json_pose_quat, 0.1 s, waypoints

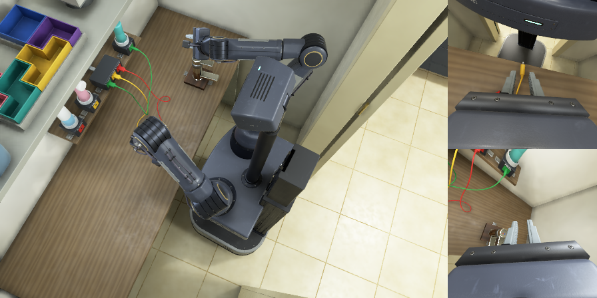R 427 -287 399, 75 -29 -60, 32 -63 70, 20. L 298 77 46, -59 -16 -79, -26 96 0, 27. Base. Camera -83 429 1526, 15 -32 -94, -88 -48 3
{"right": {"position": [0.427, -0.287, 0.399], "rotation": [0.294, 0.839, 0.310, 0.335], "gripper": 0.020}, "left": {"position": [0.298, 0.077, 0.046], "rotation": [0.321, 0.126, -0.938, 0.043], "gripper": 0.027}, "base": [0.000, 0.000, 0.000]}

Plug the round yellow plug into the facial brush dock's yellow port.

{"right": {"position": [0.427, -0.288, 0.398], "rotation": [0.302, 0.837, 0.309, 0.337]}, "left": {"position": [0.282, 0.074, 0.022]}}
